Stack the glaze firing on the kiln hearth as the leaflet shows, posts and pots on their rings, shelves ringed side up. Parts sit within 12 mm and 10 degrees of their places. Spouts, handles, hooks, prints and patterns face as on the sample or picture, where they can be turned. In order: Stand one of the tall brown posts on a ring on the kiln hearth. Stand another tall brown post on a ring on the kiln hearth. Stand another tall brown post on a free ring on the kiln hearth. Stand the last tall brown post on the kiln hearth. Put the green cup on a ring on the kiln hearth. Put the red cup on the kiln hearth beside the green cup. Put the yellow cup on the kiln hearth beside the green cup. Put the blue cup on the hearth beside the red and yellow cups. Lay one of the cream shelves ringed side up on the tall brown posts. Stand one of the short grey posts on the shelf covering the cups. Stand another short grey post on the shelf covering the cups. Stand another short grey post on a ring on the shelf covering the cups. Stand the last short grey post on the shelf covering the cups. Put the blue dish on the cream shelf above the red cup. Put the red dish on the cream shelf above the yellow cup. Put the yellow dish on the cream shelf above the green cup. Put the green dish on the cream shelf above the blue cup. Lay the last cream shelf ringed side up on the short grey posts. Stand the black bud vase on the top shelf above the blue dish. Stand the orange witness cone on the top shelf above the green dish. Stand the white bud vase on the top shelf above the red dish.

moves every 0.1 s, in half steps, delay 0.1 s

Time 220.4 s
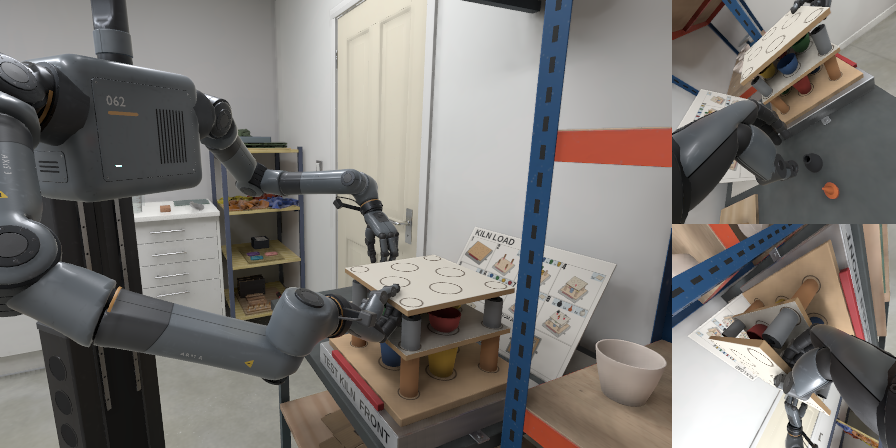C512 R528568411560466573524594524007t517536623i525559624m506560624r486543557e408534354 L528581505500600500448500586036t516479623i526427625m506427625r487459566e433529553

R498504501500500500500t500499500i500501500m500501500
R496496500500500500500t500498500i500501500
R496494500498500501500i500501500m500502500
R498496501490500507500
R499498503483500515500i500497499
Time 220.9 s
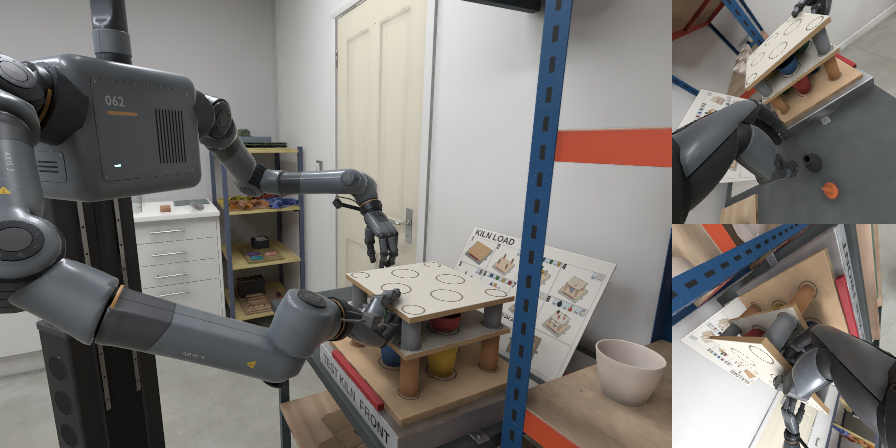C512 R527569411561472574521596519014t517535623i525565625m506565625r486543557e409531352 L527581504500600500448500586036t516479623i526427625m506427625r487459566e433529553

R498498501480500518500m500497499
R496500497479502517500i500495499
R496500497485502511500m500497498
R498502496i500496499
hold
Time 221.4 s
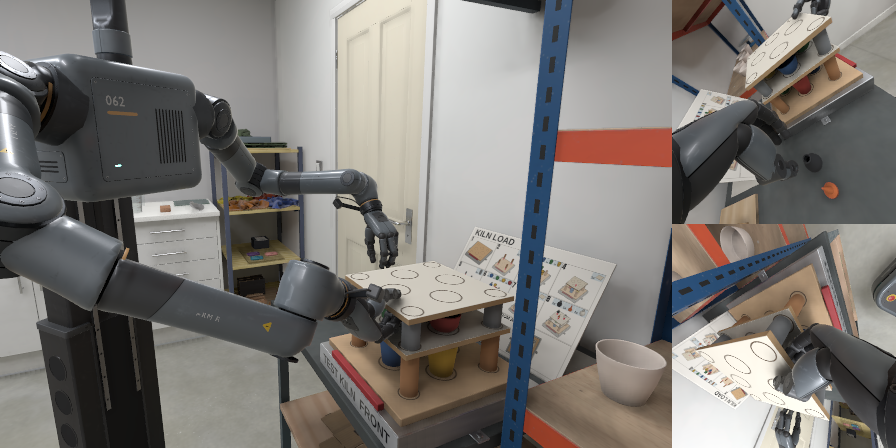C512 R528569411564490576509599506011t517534623i525562624m506562623r486543557e415519345 L527581505500600500448500586036t516479623i526427625m506427625r487459566e433529553

Rm500500501
hold
Ri500498499
Rm500499500
hold
hold
R500500500
Ri500499500
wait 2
R499500498t500498500i500502500m500502500
R498502496
R493502490i500503500
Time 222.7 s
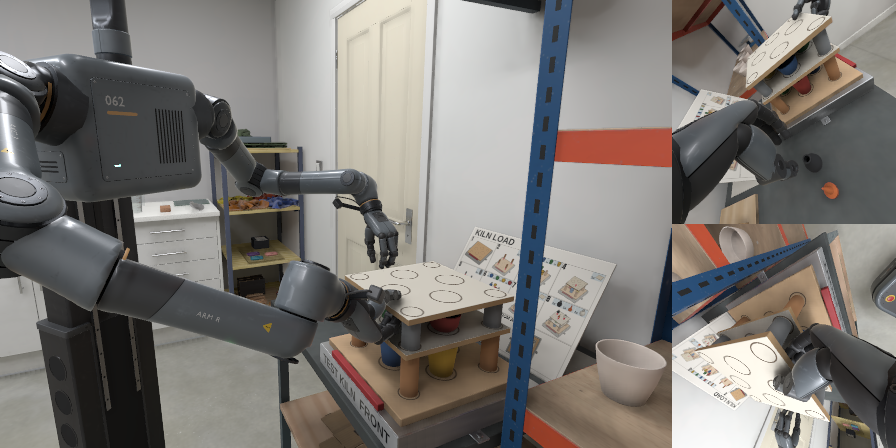C512 R528569411564490576509599506012t517533623i525561623m506562624r486543557e415520346 L527581504500600500448500586036t516479623i526427625m506427625r487459566e433529553

R485500483t500495500i500504500m500503500r500499504
R477496471t500490501i501510501m500509501r500499505
R470496461t500488501i501510501m500510501r500499505
R469494464r500499505
R477490471m500504500r500499504
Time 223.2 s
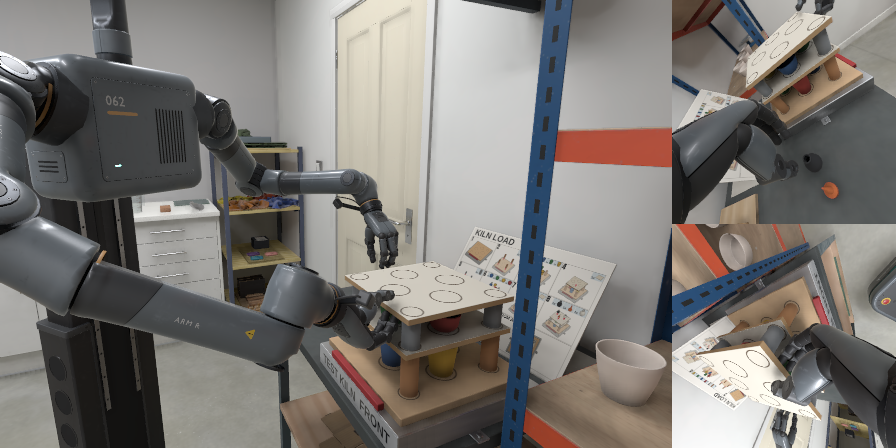C512 R522569403564490576509599506033t517523624i526572624m506572625r487542562e408519340 L527581505500600500448500586036t516479623i526427625m506427625r487459566e433529553

R488492484r500499504
hold
hold
hold
hold
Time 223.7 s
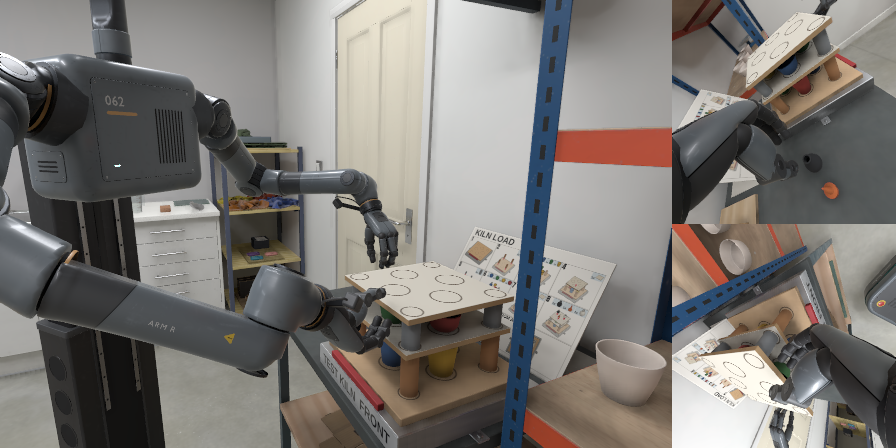C512 R520568401564490576509599506038t517520624i526573624m506574625r487541566e406518339 L527581505500600500448500586036t516479623i526427625m506427625r487459566e433529553

hold
R489468477
R479436452
R475422443
R473424444
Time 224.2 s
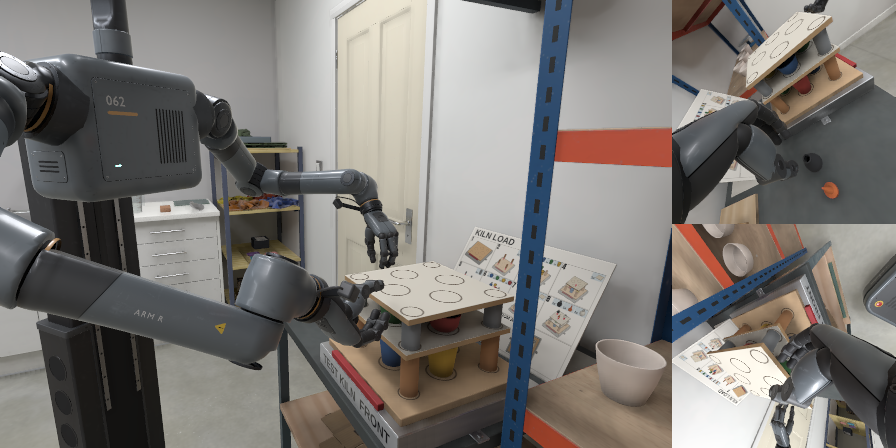C512 R517559394564490576509599506038t517520624i526574624m506574625r487541567e400510332 L527581505500600500448500586036t516479623i526427625m506427625r487459566e433529553

R476424445e465444468
R478430450500498500500
R486458471
hold
R502498499
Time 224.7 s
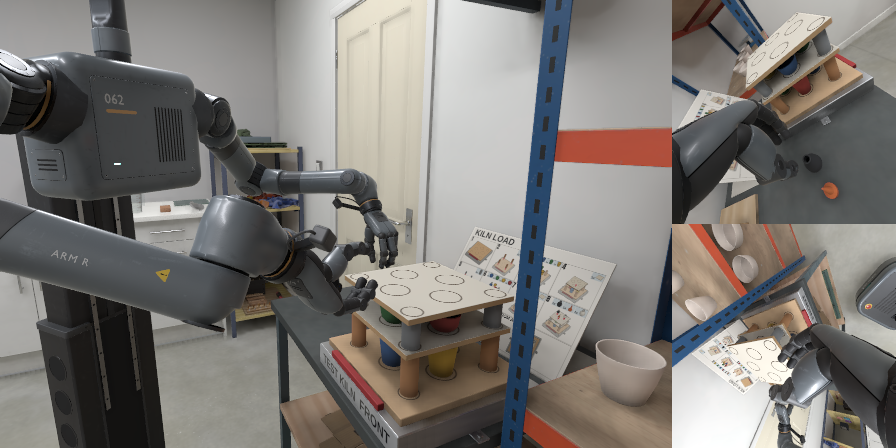C512 R511543382564490576509599505038t517520624i526574624m506574625r487541567e393500326 L527580504500600500449500586036t516479623i526427625m506427625r487459566e433528552

hold
hold
hold
R501500502
R506496508504504498500
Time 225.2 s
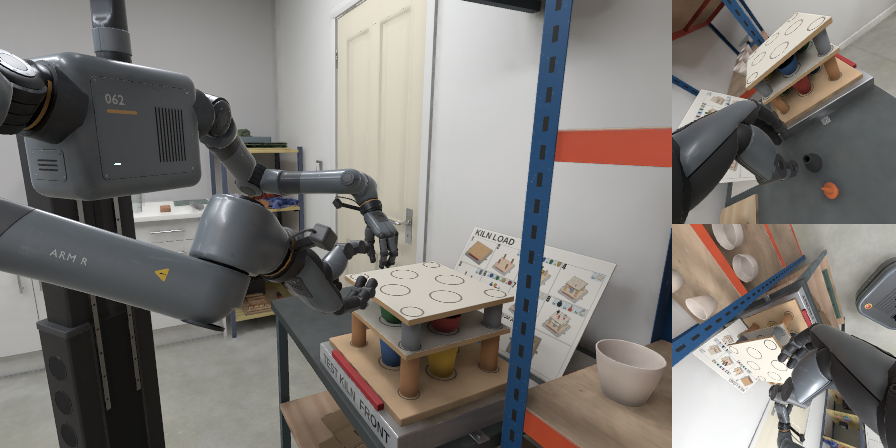C512 R511543382564490577509599506038t517520624i526574624m506574625r487541567e394500326 L527580504500600500448500586036t516479623i526427625m506427625r487459566e433528552

R516490519513510498500
R524484533521518499500
R532476538530526499500
R535468541541534498500
R539464535551542500500
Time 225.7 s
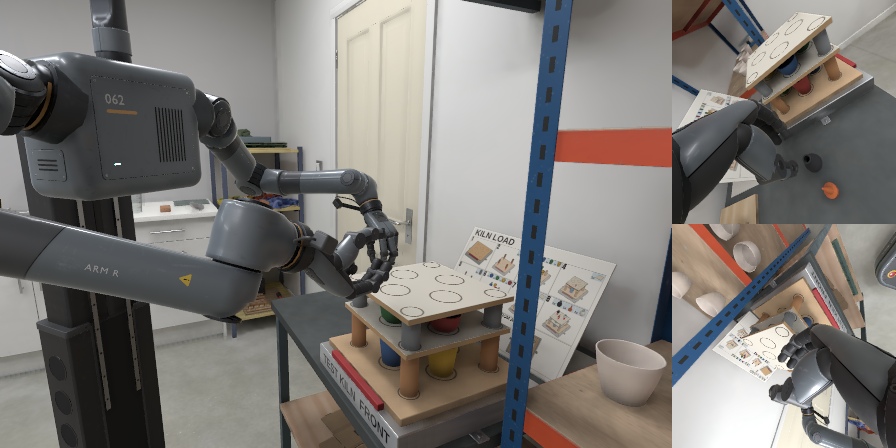C512 R519537390577472558514595527038t517520624i526574624m506574625r487541567e395509330 L527581504500600500448500586036t516479623i526427625m506427625r487459566e433528552

R538462524560548505500
R534466506567554510500
R525476483577560517500
R514490460584566522500
R496512440586570527500
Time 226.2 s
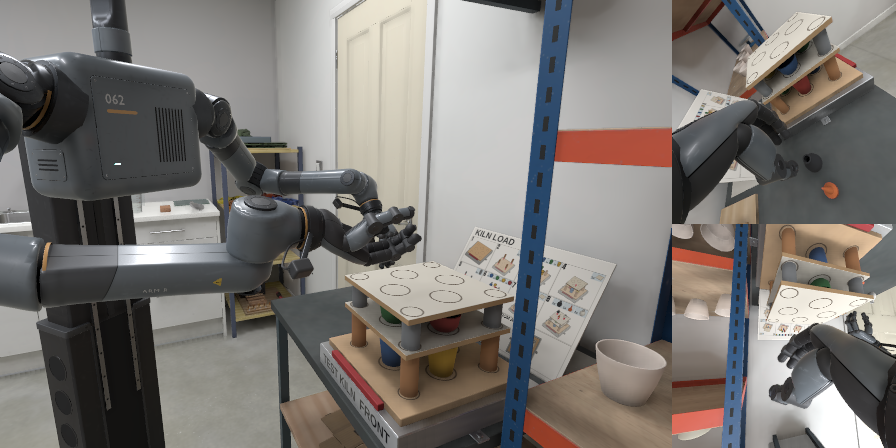C512 R528530386594467488532563571038t517520624i526574624m506574625r487541567e393532344 L527581505500600500448500586036t516479623i526427625m506427625r487459566e433528552

R476538427590570535500
R462566421597572540500e467568584
R456598426607572548500
R455620448616566553500e494536563
R457620480614562552500e506520544
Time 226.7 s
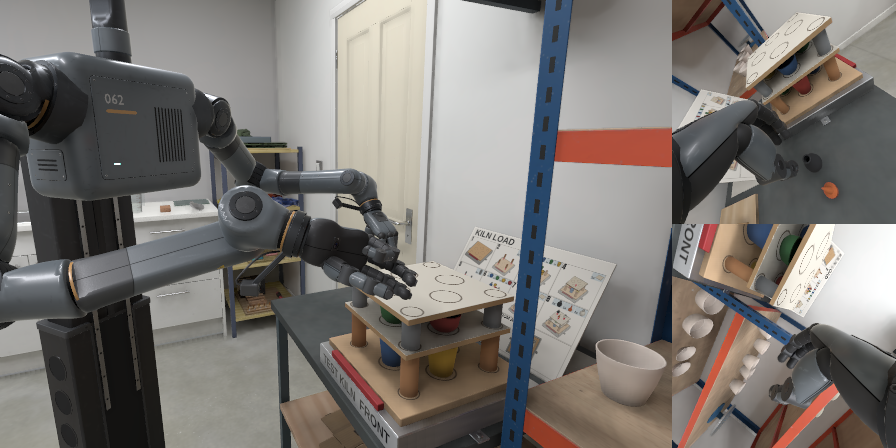C512 R517554366562547437568508573038t517520624i526574624m506574625r487541567e387547364 L527580505500600500448500586036t516479623i526427625m506427625r487459566e433528552

R457604507603556548500e511514537
R455584526590548545500e510510531
R457564536577542541500e509508524
R463542538561534535500e510506520
R470528534547524529500e508504516
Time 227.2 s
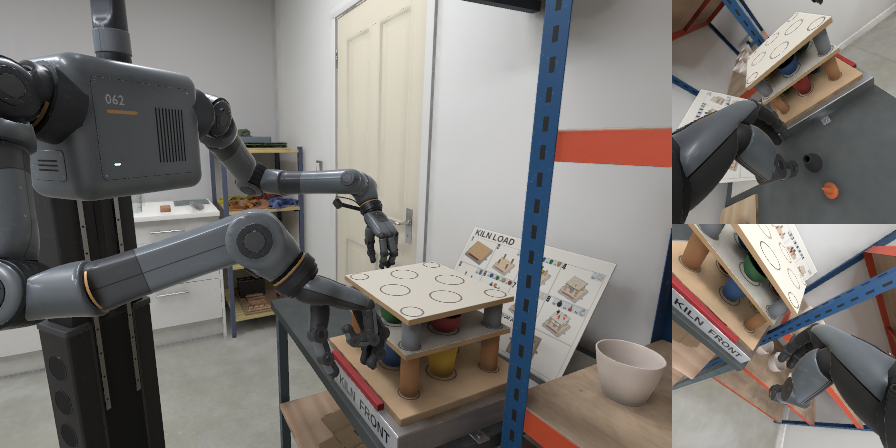C512 R504577375511598484594495535038t517520624i526574624m506574625r487541567e390550372 L527581504500600500448500586036t516479623i526427625m506427625r487459566e433528552

R481518525532516520500e505502511
R491508513517510512500e503500505
R495502504
hold
R500500500500500500500
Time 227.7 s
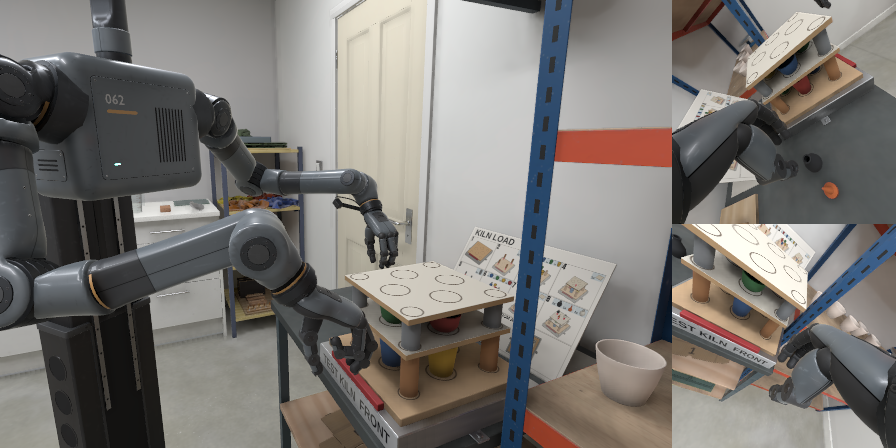C512 R500580379500600500596500526038t517520624i526574624m506574625r487541567e390550374 L527581505500600500448500586036t516479623i526427625m506427625r487459566e433528552

hold
Lt501503501i500497500m500497500
L504494498500496500500t501508501i501491500m500491500
L508492494500490500500t500509500i501491500m500491500
L511512490500484500500
L514536487500478500500
